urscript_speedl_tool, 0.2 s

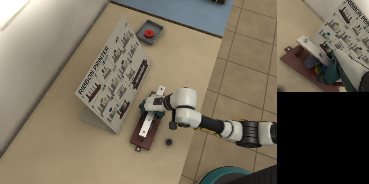R 97 918 392, 0 100 2, -96 0 29, 46, tips 14 16 124, 20 77 126, 3 76 125, -12 70 122, -27 71 109. Base. Camera 977, 4 88 48, 100 -5 0

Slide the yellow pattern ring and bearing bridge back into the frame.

speedl(in_tool([0.001, -0.001, -0.051, 0.00, 0.00, 0.00]), a=5)
rq_move(96)
set_thumb([0.001, -0.047, 0.001])
set_index([0.001, 0.048, -0.002])
set_middle([-0.001, 0.045, 0.001])
set_ring([0.000, 0.067, 0.000])
set_little([0.000, 0.067, 0.000])
set_base([0.000, 0.000, 0.00])
